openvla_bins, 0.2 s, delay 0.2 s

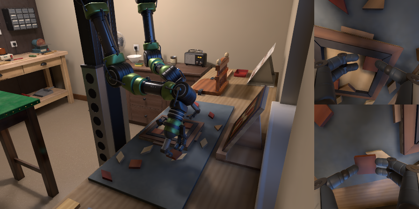R 67 190 867, 5 92 39, 62 -33 71, 34, tips 0 -25 129, 12 25 131, -12 25 131. L 144 72 1142, 4 92 39, 94 9 -32, 33, tips 0 26 130, 12 -24 131, -12 -24 131. Base. Camera 581, -5 -92 -39

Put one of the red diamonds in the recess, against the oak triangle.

135 114 161 128 118 125 38 128 128 128 128 128 128 128 128 128 123 119 150 127 99 117 64 128 128 128 128 128 128 128 128 129 128 128 128
